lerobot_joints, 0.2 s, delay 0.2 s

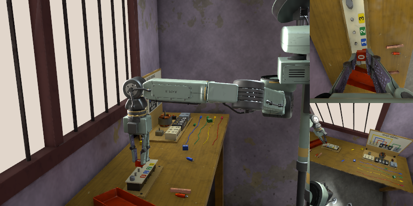R joints -78 106 90 80 74 93 94, 692 347 112, -1 -1 -100, -99 11 1, 24. Torso joints 617. Base. Camera 307 1441 556, 28 -94 -21, -96 -27 -4
{"j1.pos": -78.0, "j2.pos": 105.9, "j3.pos": 90.3, "j4.pos": 80.4, "j5.pos": 73.9, "j6.pos": 92.7, "j7.pos": 93.9, "grip.pos": 20, "t1.pos": 617.3, "forward.pos": 0.0, "left.pos": 0.0, "turn_left.pos": 0.0}

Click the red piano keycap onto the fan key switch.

{"j1.pos": -75.9, "j2.pos": 105.6, "j3.pos": 91.6, "j4.pos": 76.9, "j5.pos": 74.5, "j6.pos": 92.0, "j7.pos": 89.0, "grip.pos": 0, "t1.pos": 617.3, "forward.pos": -0.2, "left.pos": 0.1, "turn_left.pos": 0.0}
